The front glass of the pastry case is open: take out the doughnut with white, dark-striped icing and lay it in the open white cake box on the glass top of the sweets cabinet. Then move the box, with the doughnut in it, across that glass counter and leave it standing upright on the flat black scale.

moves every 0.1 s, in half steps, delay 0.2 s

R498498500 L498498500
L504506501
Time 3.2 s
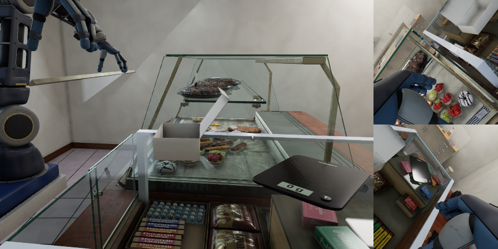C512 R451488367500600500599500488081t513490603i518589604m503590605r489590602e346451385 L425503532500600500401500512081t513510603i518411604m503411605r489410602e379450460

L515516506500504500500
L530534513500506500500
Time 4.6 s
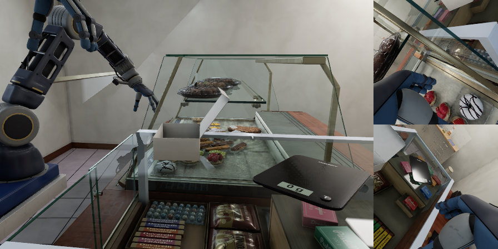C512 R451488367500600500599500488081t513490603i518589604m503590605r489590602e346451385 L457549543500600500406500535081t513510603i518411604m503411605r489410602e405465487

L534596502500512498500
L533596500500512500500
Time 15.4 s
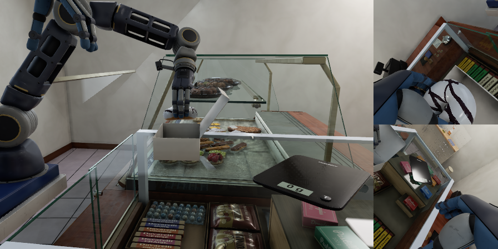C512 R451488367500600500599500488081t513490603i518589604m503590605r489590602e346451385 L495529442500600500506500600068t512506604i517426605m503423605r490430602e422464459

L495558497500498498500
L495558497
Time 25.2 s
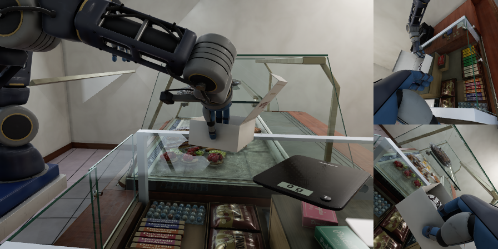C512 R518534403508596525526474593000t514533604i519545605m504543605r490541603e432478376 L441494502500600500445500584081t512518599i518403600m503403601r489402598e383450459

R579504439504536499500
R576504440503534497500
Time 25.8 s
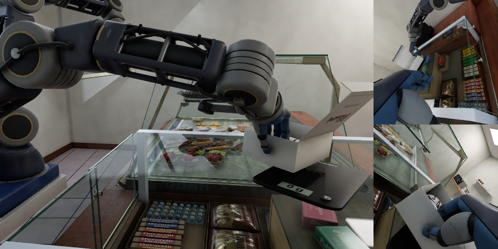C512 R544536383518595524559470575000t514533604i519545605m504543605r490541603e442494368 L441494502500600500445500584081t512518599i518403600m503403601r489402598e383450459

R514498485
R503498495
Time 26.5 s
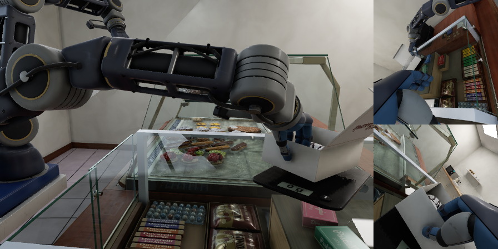C512 R550537378521595523565469569000t514533604i519545605m504543605r490541603e446502366 L441494502500600500445500584081t512518599i518403600m503403601r489402598e383450459

R498496501
hold
hold
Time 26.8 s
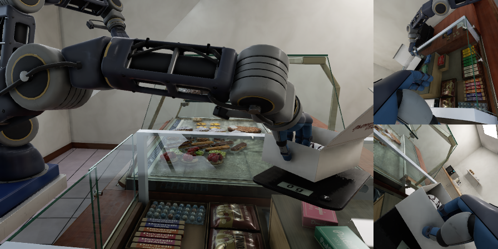C512 R550537379521595523565469569000t514533604i519545605m504543605r490541603e446502366 L441494502500600500445500584081t512518599i518403600m503403601r489402598e383450459

hold
R498508500500500498500
R499518498t499515494r500497498
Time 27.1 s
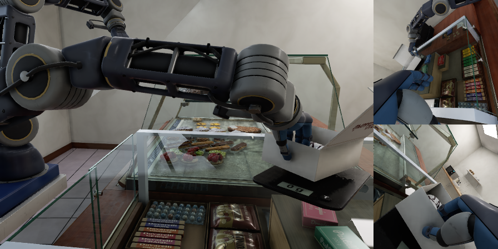C512 R550537379521595523565469569000t514533604i519545605m504543605r490541603e446502366 L441494502500600500445500584081t512518599i518403600m503403601r489402598e383450459

R499520498
R499520498500500498500
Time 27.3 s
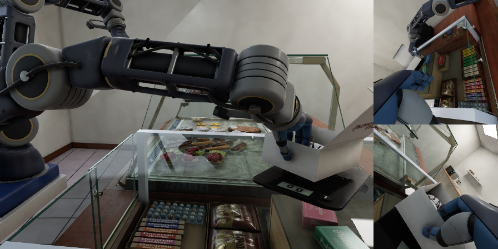C512 R550538379522595523565468569000t514533604i519545605m504543605r490541603e446502366 L441494502500600500445500584081t512518599i518403600m503403601r489402598e383450459

R499518498
R499512498
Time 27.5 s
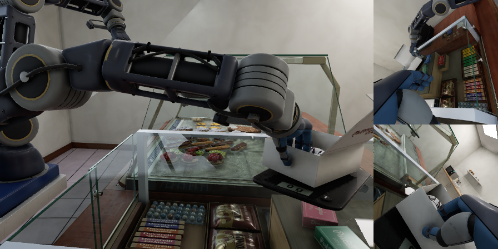C512 R550541378522595523565468569000t514533604i519545605m504543605r489540602e446502366 L441494502500600500445500584081t512518599i518403600m503403601r489402598e383450459

R499506498
hold
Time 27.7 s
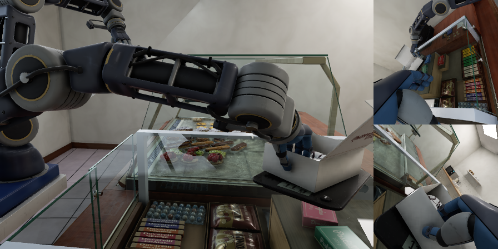C512 R550543378522595523565468569000t513533604i519545605m504543605r489540602e446502365 L441494502500600500445500584081t512518599i518403600m503403601r489402598e383450459

hold
hold
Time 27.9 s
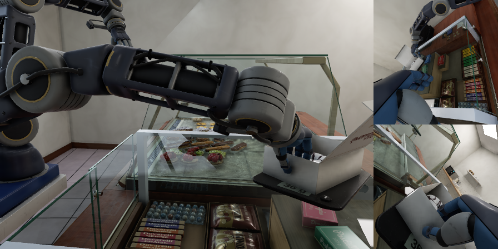C512 R550544378522595523565468569000t513533604i519545605m504543605r489540602e446503365 L441494502500600500445500584081t512518599i518403600m503403601r489402598e383450459

hold
Rt499508497i499494498m500497499r501499500
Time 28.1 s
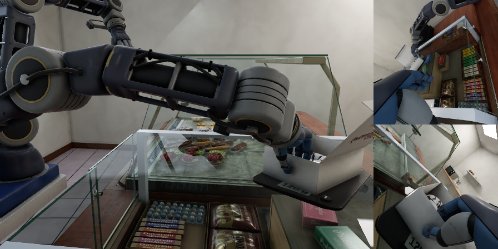C512 R550544378522595523565468569000t513533604i519545605m504543605r489540602e446503365 L441494502500600500445500584081t512518599i518403600m503403601r489402598e383450459

Rt500499500i500499500m500499500r500499500
Rt500498500i500502500m500502500r500502500
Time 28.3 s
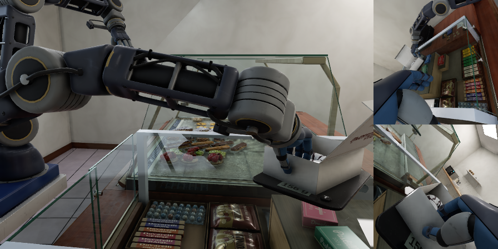C512 R550544378522595523565468569000t513533604i519545605m504543605r489540602e446503365 L441494502500600500445500584081t512518599i518403600m503403601r489402598e383450459

Rt500496500i500504500m500504500r500504500
Rt500490500i500512500m500513500r499515500
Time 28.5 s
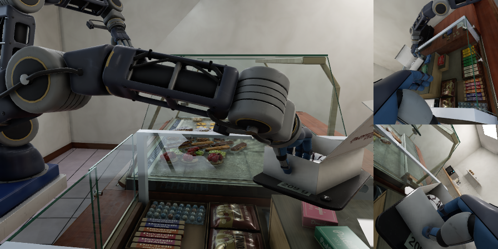C512 R550544378522595523565468569000t513533604i519546606m504543605r489541602e446503365 L441494502500600500445500584081t512518599i518403600m503403601r489402598e383450459

R498498501t499484500i500515500m500517500r500516500
R498498501t499489500i499511500m500513500r501511500
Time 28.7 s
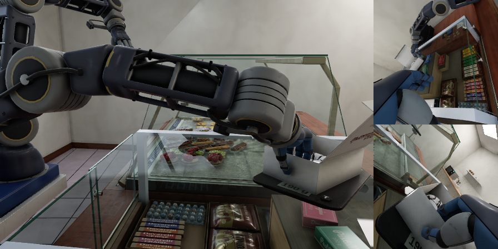C512 R550544378522595523565468569003t514531604i519548606m504545605r489543602e446503365 L441494502500600500445500584081t512518599i518403600m503403601r489402598e383450459

Rr501509500
hold
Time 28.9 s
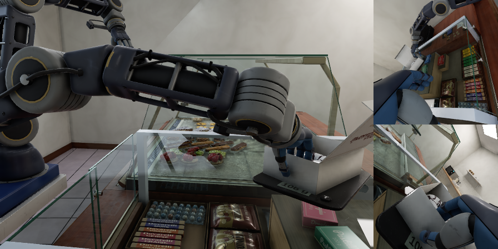C512 R550544378522595523565468569014t513526604i519554606m504551606r489550602e447503365 L441494502500600500445500584081t512518599i518403600m503403601r489402598e383450459

hold
hold
